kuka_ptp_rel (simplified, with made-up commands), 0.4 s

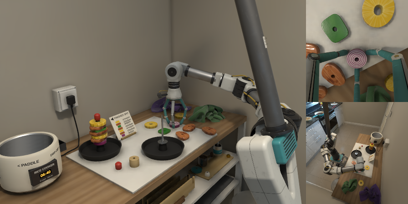R joints 116 53 -83 73 -90 104 -97, 684 -340 843, 0 0 -100, 46 -89 0, 57, tips 0 -36 199, 30 17 199, -30 18 199. Torso joints 133. Base. Camera -104 776 1411, 61 -73 -31, -77 -63 -4

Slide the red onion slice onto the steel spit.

PTP_REL {A1 0.73, A2 -0.13, A3 0.24, A4 -0.12, A5 0.18, A6 0.90, A7 0.08}
GRIP(38.2)
SET_thumb({thumb_x 0.0, thumb_y 7.8, thumb_z -1.4})
SET_index({index_x -9.5, index_y -5.3, index_z -2.0})
SET_middle({middle_x 10.6, middle_y -6.1, middle_z -2.1})
